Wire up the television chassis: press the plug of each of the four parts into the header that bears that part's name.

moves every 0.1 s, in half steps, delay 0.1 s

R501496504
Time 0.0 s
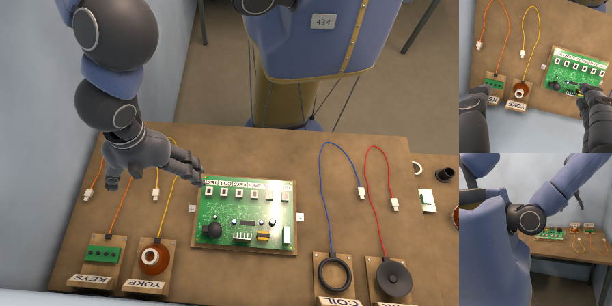C562 R460642310500600499599500512152t500408677i515590678m485590678e417526409

B499502501
B495508504
B490516509
R508494505 B486523514
B482530517
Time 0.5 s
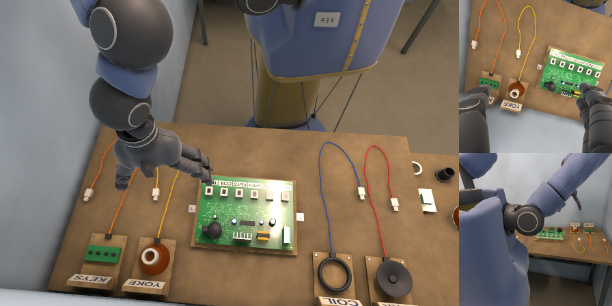C562 R467642311500600500599500514152t500408677i515590678m485590678e421526410

B477537521
B473543525
B470547528
B467552530
B465556532
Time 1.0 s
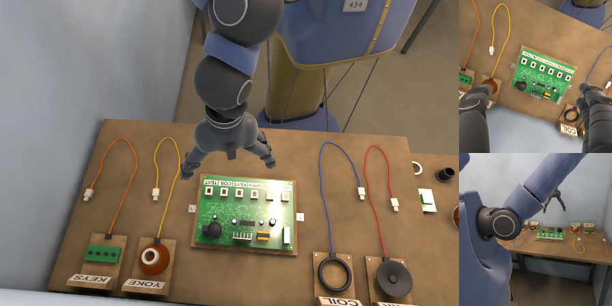C562 R502642320500600500597500523152t500408677i515590678m485590678e445526413

B464557533
B462559534
B463558533
B464558534
B465555532
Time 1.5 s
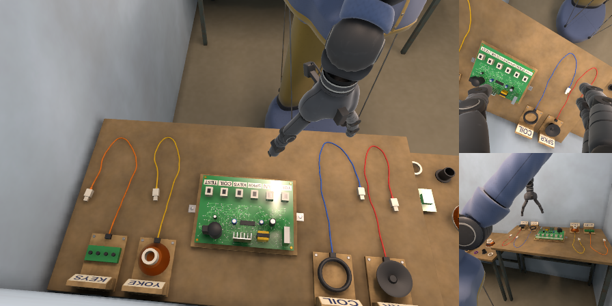C562 R549642337500600499594500535152t500408677i515590678m485590678e481526422

B467552530
B469549528
B472544526
B476538522
B481531518
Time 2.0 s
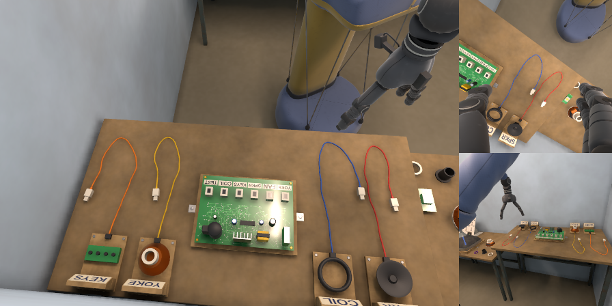C562 R584642354500600499590500544152t500408677i515590678m485590678e511526433

B486524514
B490517510
B494509505
hold
hold
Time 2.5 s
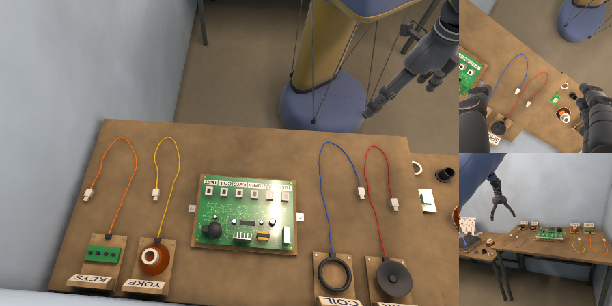C562 R600642363500600499587500549152t500408677i515590678m485590678e523526439

hold
hold
hold
hold
hold
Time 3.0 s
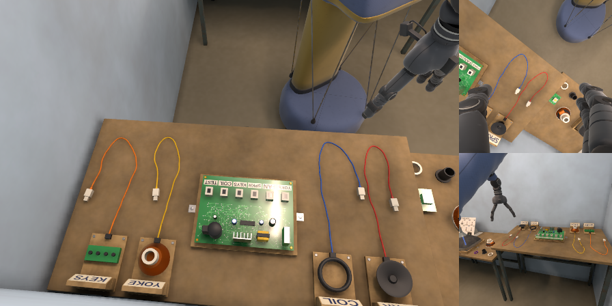C562 R600642363500600499587500549152t500408677i515590678m485590678e523526439

hold
hold
hold
hold
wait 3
R476506499495504498500t500508500i500492500m500492500
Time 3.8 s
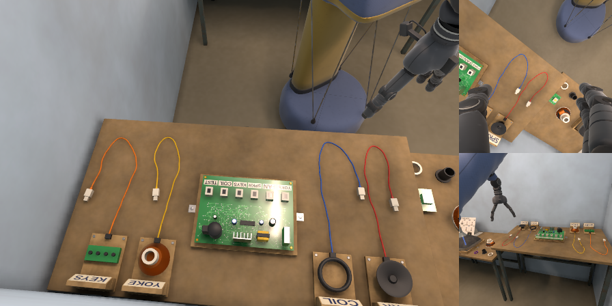C562 R600642363500600499587500549152t500408677i515590678m485590678e523526439

R448516492490508495500t500512500i500488500m500488500
R423522489486510492500t500511500i500489500m500489500
R411526485484510493500t500509499i500490499m500490499e414558544
R406530485483512494500t500507500i500489500m500489500e440522566
R408528484483514494500t500506500i500489500m500489500e470480583
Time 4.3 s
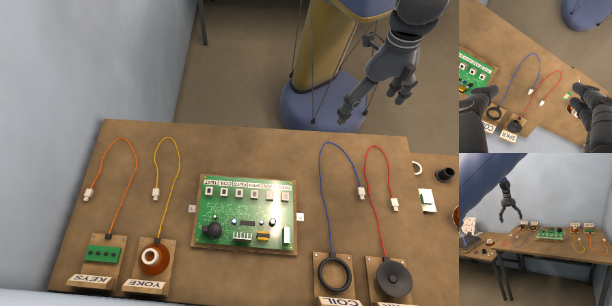C562 R584647360505599490591500542133t500421677i515577678m485577678e506537447

R404528484480514493500t500506500i500488500m500488500e487460589
R392530482479516491500t500507500i500489500m500489500e479476583
R383534481479516491500t500507500i500489500m500489500e452518575
R378538479477516490500t500508500i500488500m500488500e435550570
R377538477477516490500t500508500i500488500m500488500e434558569
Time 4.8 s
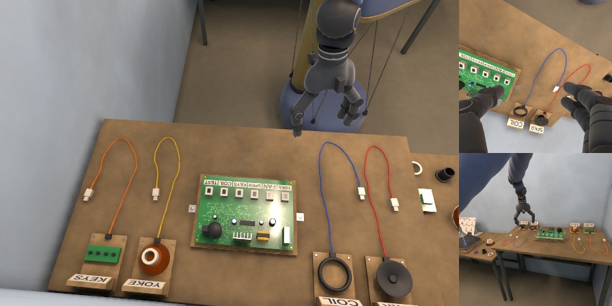C562 R553658354511595471596498529103t500432677i515558678m485558678e499534469

R380536478477518490500t500509500i500488500m500488500e443554563
R382536479477518492500t500509500i500488500m500488500
R381536480476518492500t500509500i500488500m500488500
R380536478476518492500t500509500i500488500m500488500
R378536479477518492500t500509500i500488500m500488500
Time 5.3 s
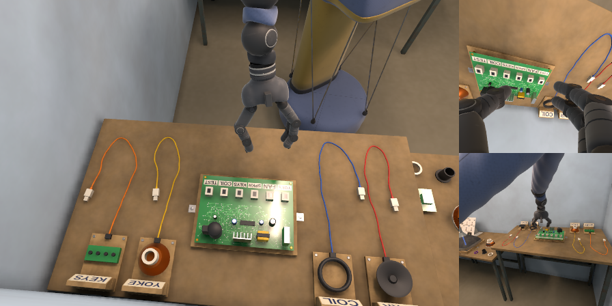C562 R520669347514585450599492514073t500445677i515541678m485541678e484548486

R378536479477516490500t500511500i500487500m500487500
R380536478477516490500t500512500i500487500m500487500
R384534479477518492500t500512500i500494500m500494500
R389534479480518493500t500513500i500495500m500495500
R391532478480516493500t500513500
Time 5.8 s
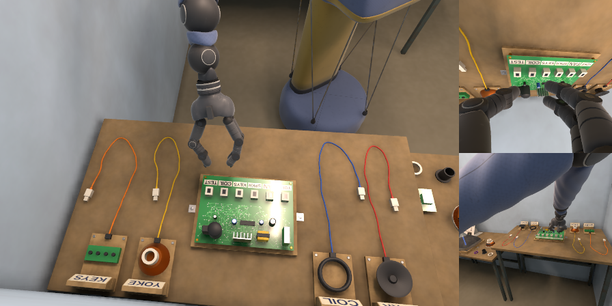C562 R491678341513574434599485503043t500460677i515525678m485525678e475562496

R393532479480514493500t500506499i500498499
R398530480480514493500t500512496i500490497m500490497
R400530481482514492500t500505500i500499500m500499500
R403528482483514494500t500511497i500492498m500492497
R409526482483514494500t500500502i500505501m500505501
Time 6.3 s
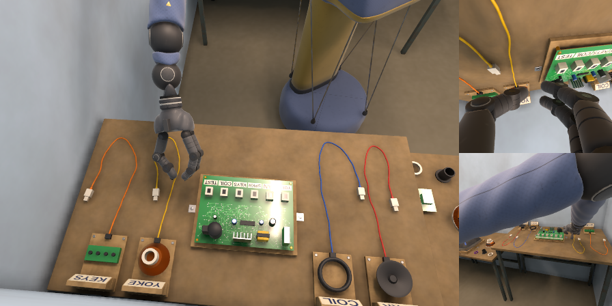C562 R460689335509560420597476493020t500476675i515519677m485519677e469577497

R414522484484514493500i500504501m500504501
R433516488488510496500t500496502
R454510492490508497500
R480502497
hold
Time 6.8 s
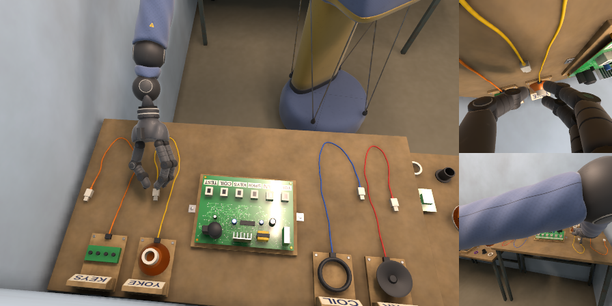C562 R441695332504550414595470487024t500476677i515523678m485523678e466589495

R503496501
hold
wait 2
R503496501
R503494501
hold
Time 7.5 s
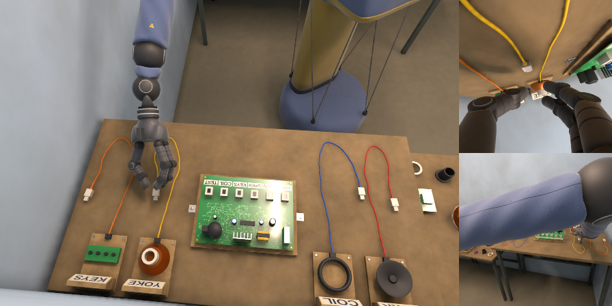C562 R441695332504550413595470487024t500476677i515523678m485523678e466589495

hold
R498514501
R493530503500502500500
R492536501
R494534502t500505500i500496500m500496500
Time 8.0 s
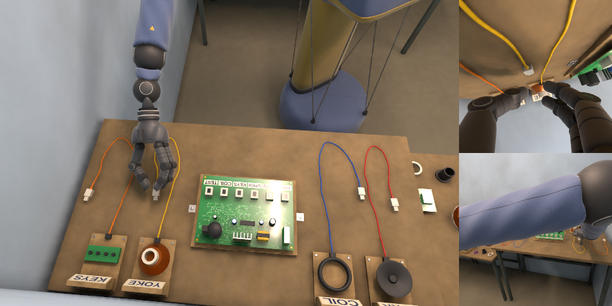C562 R440698332503550413594470486024t500476677i515523678m485523678e466591493

R499530503i500495500m500495500
R501520502t500505500i500495500m500495500
R503512501t500505500i500495500m500495500
R501506502t500505500i500495500m500495500
R501502502t500501500i500495500m500495500
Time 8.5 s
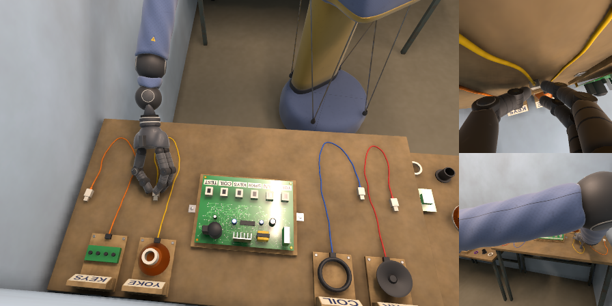C562 R439705332503550413594470486014t500481677i515518678m485518678e466595490

Rt500499500i500499500m500495500
Rm500495500
Ri500500499m500495500
R502498499m500495500
Rt500516494i500486495m500490495
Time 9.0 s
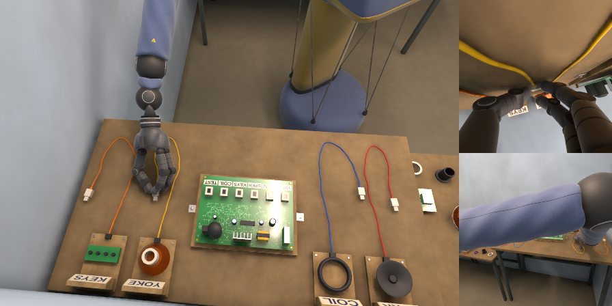C562 R439706332503550413594470486010t500481677i515518679m485511678e466595490

R501498502t500530485i500475489m500481489
Rt500533481i500471486m500478487
Rt500524487i500472488m500488494
Rt500517491i500474489m500495498
R503492501501500502500t500512495i500478491m500500501
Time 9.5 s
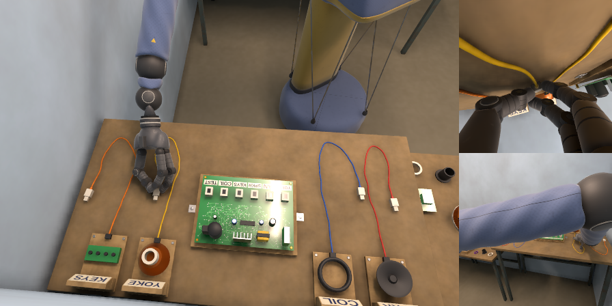C562 R439706332503550413594470486000t500488674i515519679m485497672e466595490

R504470500507496506500m500499500
R511444502513490512500i500478492e506466500
R531430509521484515500t500515493i500477491m500497498e510450505
R553434516527480520500t500513494i500478491m500498499e518434491
R566444520530478523500t500517492i500475490m500496498e524424480
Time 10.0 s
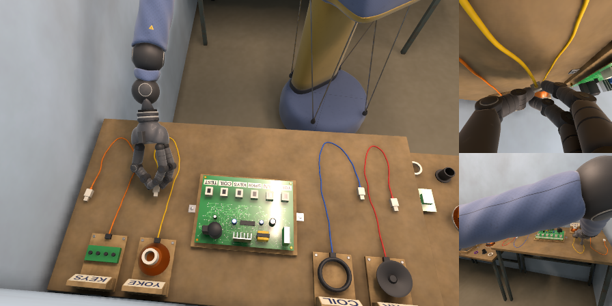C562 R442697333505558419597479490000t500487675i515518679m485498673e467586492

R576454520530476523500t500521490i500472488m500493497e529424469
R581456520530476523500t500525487i500469486m500490495
R582456522533476524500t500528485i500467484m500488493
R582456524533476524500t500532480i500462480m500485490
R585462520532476522500
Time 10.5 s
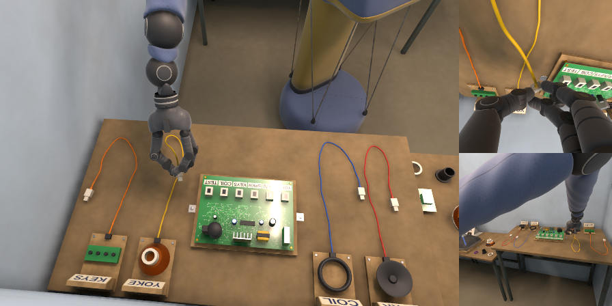C562 R462685338504579439600501508000t500487675i515518679m485497672e476563487

R581466516532476522500t500532481i500461480m500485491
R577474511530478521500
R578480508529480519500
R576486507527480520500
R572490504524480518500
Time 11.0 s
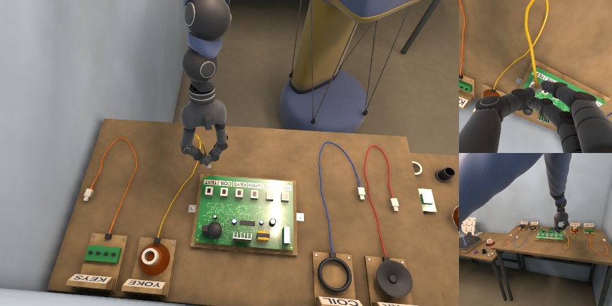C562 R481678342498592461595514529000t500488675i515519679m485496672e489546472

R569494501524482517500t500529483i500462480m500487492
R566496500524484517500t500526486i500465483m500490494
R566498500524484517500t500521490i500469486m500494497
R568498499521484515500t500516493i500473488m500497499e549498416
R566498498521484515500t500512495i500476490m500501500e531520426
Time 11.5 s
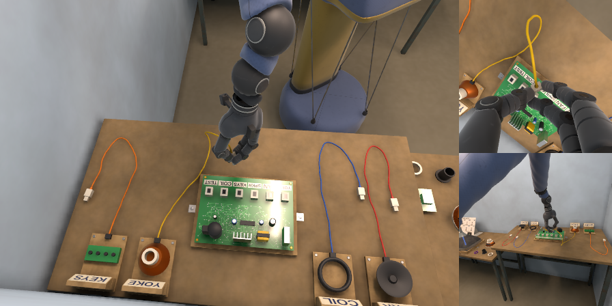C562 R502677342485598484584521550000t500488675i515519679m485496672e503537452

R562498499521484515500e523532427
R558500499520486514500t500517492i500474488m500497498e533526425
R556498500518486514500t500519491i500472487m500494497e556504424
R557500497518486514500t500514494i500476489m500498499e574494420
R555504492518486514500t500513495i500476490m500499500
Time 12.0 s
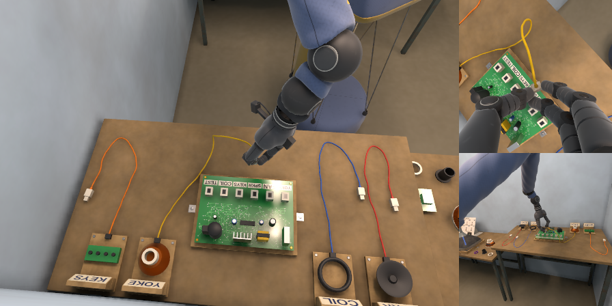C562 R518678341473596499572521566000t500487675i515518679m485497672e514539434

R551508489518486514500
R549512487518488512500e567522424
R544516481517488511500e556538424
R539522474517488511500e571538419
R539524468516488513500
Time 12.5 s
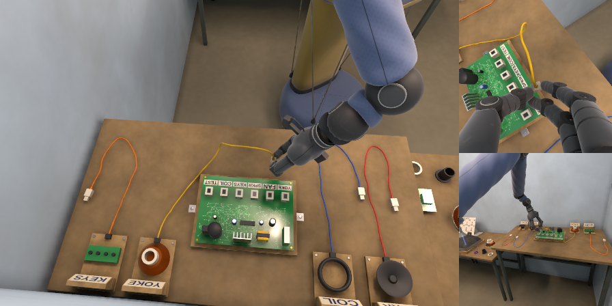C562 R532681337460591511561517578000t500486676i515518679m485497673e534541413

R535524456513488512500
R528526444510490509500
R514520441507494506500t500515493i500476489m500498499
R502510450e535546458
R497500471t500519491i500472487m500495497e503534480
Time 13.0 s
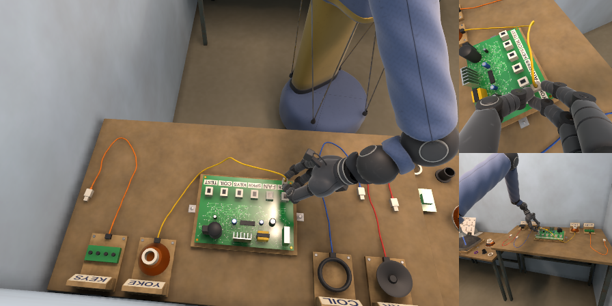C562 R539689324450585519552512585000t500486676i515518679m485497673e558549394

Rt500515493i500475489m500497499
Rt500513494i500477490m500499499
hold
hold
R501498502
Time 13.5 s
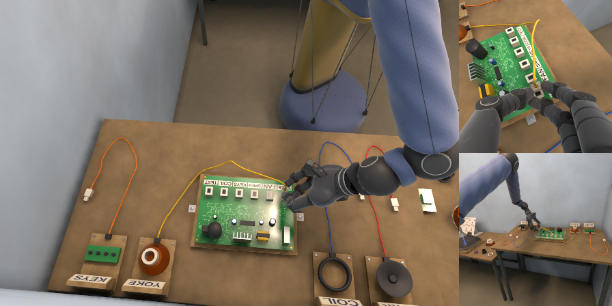C562 R539689320450585518552512585000t500486676i515518679m485497673e558552392

R499498503
R498496505
hold
hold
hold
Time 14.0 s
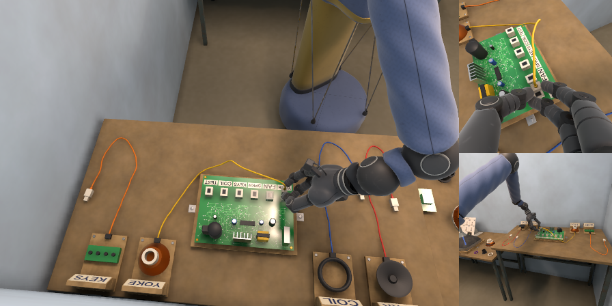C562 R538689320450585518552512585000t500486676i515518679m485497672e558552392

R509502501496496501500
R514506499495494504500
R513508499497494503500
R509508501
R503508503
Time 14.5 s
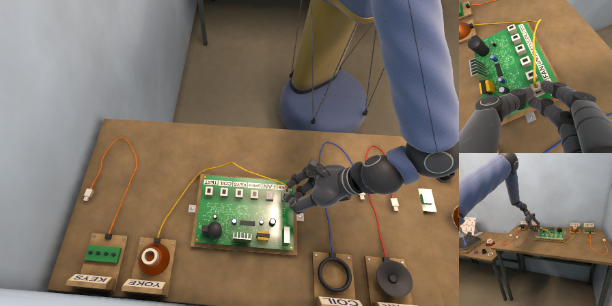C562 R540691319448584515549515586000t500486676i515518679m485497672e559552392

R501508504
R501508502
R501510502
R500512504t500515494i500474489m500497499
R497514503t500519491i500472486m500495497
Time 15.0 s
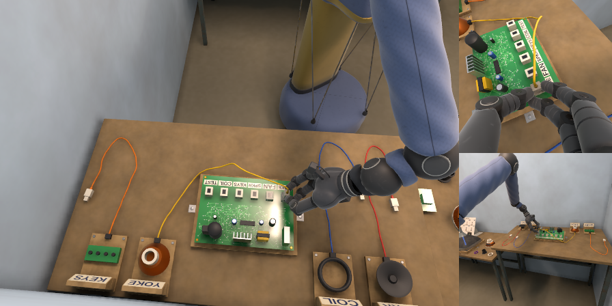C562 R541694319448584514548515586000t500486676i515518679m485497672e559554391

R495514504t500523489i500469485m500492496
R493518505t500526486i500466483m500490494
R493518505t500530484i500464482m500487493
R493516505t500535478i500465483m500486491
hold
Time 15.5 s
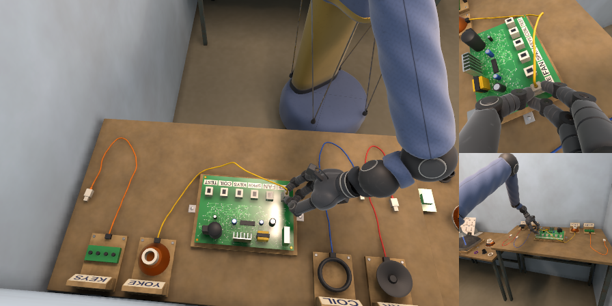C562 R541696319448584514548515586000t500487675i515518678m485495672e559555390

hold
R498504505
R501496504
R501492504
R504490505
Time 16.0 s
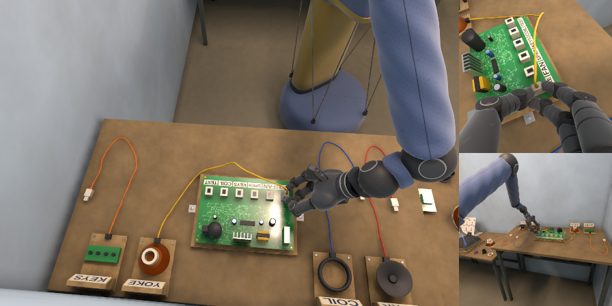C562 R540696319448584515548515586000t500488675i515518678m485495671e559555390

Rt500532481i500465484m500488493
hold
Rt500534479i500464482m500487492
hold
R501496504
hold
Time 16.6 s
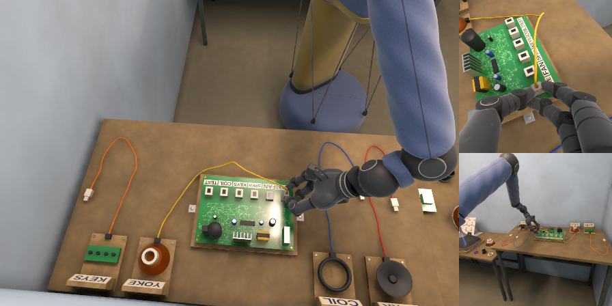C562 R541696319448584514548515586000t500488675i515519679m485495671e559554390

hold
hold
R501496502
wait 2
Rt500533479m500488492
R501496504t500531480i500465483m500489492
R501494504t500514492i500482494m500496497
R503492503t500498500i500500501m500502500
Rt500496500i500501500m500504501
R503492503t500495500i500503500m500505501
Rt500495500i500503499m500506501
